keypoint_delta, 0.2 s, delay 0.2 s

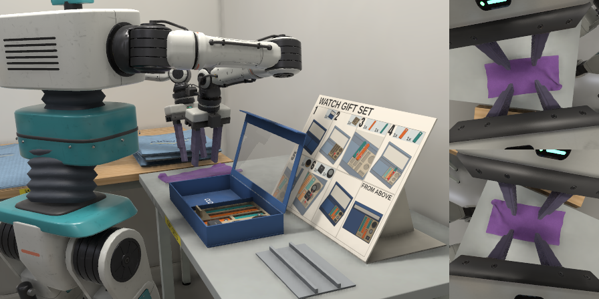R -77 387 1486, -13 97 19, 83 0 55, 58. L -113 387 1541, 12 98 -19, -84 0 -55, 58. Base. Camera 447, -1 23 97, 100 4 0

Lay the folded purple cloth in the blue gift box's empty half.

R499504501501500500501500499 L499503501501501501501501501 B500500500
